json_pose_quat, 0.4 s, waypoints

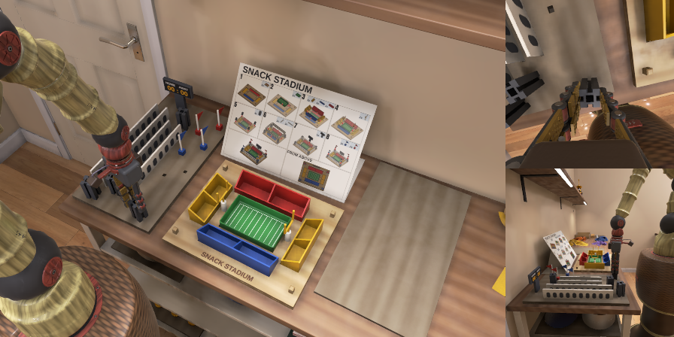R 366 92 83, 0 -1 -100, -18 -98 1, 31. Base. Camera -91 -569 1085, 55 34 -76, 51 -86 -1
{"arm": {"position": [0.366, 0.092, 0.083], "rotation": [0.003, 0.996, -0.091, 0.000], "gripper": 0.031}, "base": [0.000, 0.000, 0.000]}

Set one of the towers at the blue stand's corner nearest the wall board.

{"arm": {"position": [0.368, 0.059, 0.115], "rotation": [0.003, 0.995, -0.096, 0.002], "gripper": 0.001}, "base": [0.000, 0.001, 0.000]}
